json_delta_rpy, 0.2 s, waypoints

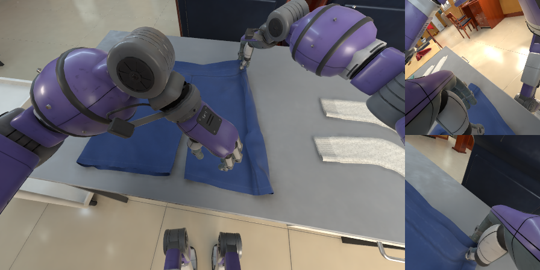R 702 -143 803, -2 14 -99, 99 15 0, 0, tips 13 38 124, 22 49 125, 3 48 126, -12 47 122. L 307 -19 864, 0 0 -100, 38 93 -1, 36, tips 15 -21 124, 21 -73 125, 4 -72 125, -13 -73 122. Base. Head 0 60. Camera 180 0 1190, 50 0 -87, 0 -100 0

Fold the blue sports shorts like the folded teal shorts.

{"right": {"position": {"x": 3.1, "y": 1.9, "z": -0.2}, "rotation": {"roll": 0.0, "pitch": 0.0, "yaw": -1.3}, "thumb": {"thumb_x": 8.1, "thumb_y": 44.3, "thumb_z": -26.9}, "index": {"index_x": -4.8, "index_y": -27.3, "index_z": -15.3}, "middle": {"middle_x": 2.5, "middle_y": -14.8, "middle_z": -8.8}, "ring": {"ring_x": 0.0, "ring_y": 0.7, "ring_z": 0.0}}, "left": {"position": {"x": 0.1, "y": 0.0, "z": 0.0}, "thumb": {"thumb_x": 0.1, "thumb_y": 0.1, "thumb_z": 0.0}, "index": {"index_x": -0.5, "index_y": 0.1, "index_z": -0.4}, "middle": {"middle_x": 0.1, "middle_y": 0.5, "middle_z": -0.2}, "ring": {"ring_x": 0.0, "ring_y": -0.1, "ring_z": 0.0}}, "base": {"forward": -4.4, "left": -14.2, "turn_left": 1.1}, "head": {"pan": 0.0, "tilt": -0.1}}
